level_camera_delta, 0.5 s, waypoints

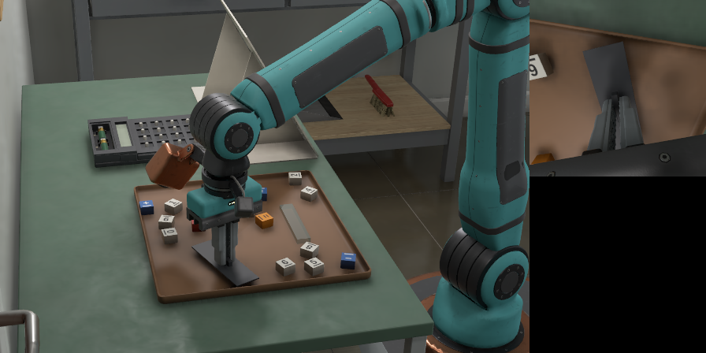R -49 763 1187, 0 100 0, -82 0 -57, 7. Base. Camera 791, 1 46 89, 100 -2 0

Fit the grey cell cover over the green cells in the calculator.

R470470550500500499493
